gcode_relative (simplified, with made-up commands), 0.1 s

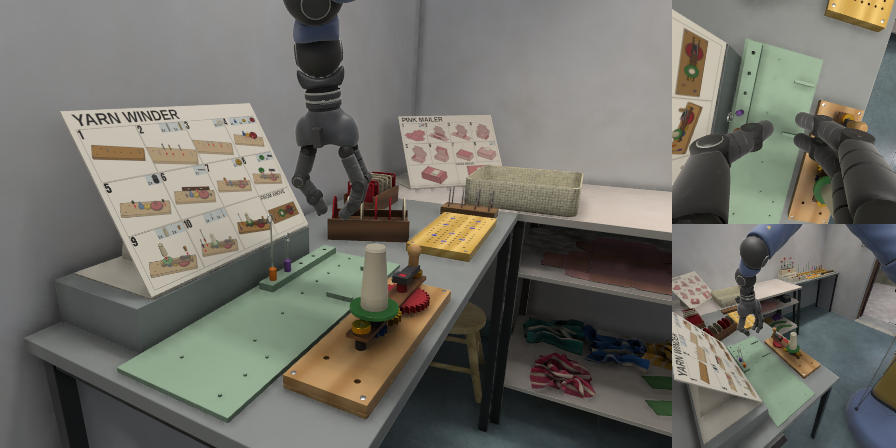R 636 -741 167, -3 -17 -99, -100 -7 4, 27, tips 0 -25 176, 15 24 178, -15 24 178. Base. Camera 320 -13 373, 38 -88 -29, -92 -39 0

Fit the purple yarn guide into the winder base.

G91 G1 X3.6 Y-0.5 Z-0.6 A-0.2 B-0.1 C4.3 S27.0
